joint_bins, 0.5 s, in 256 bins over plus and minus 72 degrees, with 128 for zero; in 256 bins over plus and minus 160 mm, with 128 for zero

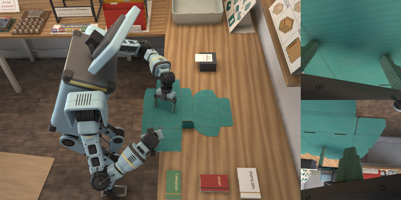R joints 25 36 -8 129 77 -86 115, 356 -169 846, 6 72 -70, -97 -13 -21, 0. L joints 81 31 -76 103 75 -79 130, 422 65 777, -14 -29 -95, 89 -45 0, 110. Torso joints 414. Base. Camera 414 -1178 2265, -4 66 -75, 100 -2 -7

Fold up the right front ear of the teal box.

102 126 127 123 118 145 104 1 128 128 128 128 128 128 128 254 128 128 128 128
